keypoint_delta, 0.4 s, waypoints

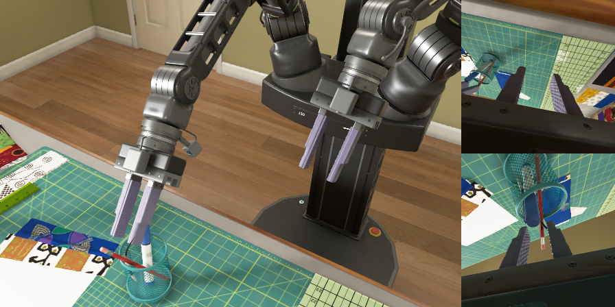R -169 547 477, -29 69 -66, 83 -17 -54, 30. L 153 475 560, -36 84 -40, 81 6 -59, 42. Camera 683, 0 62 78, 100 0 0

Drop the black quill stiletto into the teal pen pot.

R502494503 L500500500
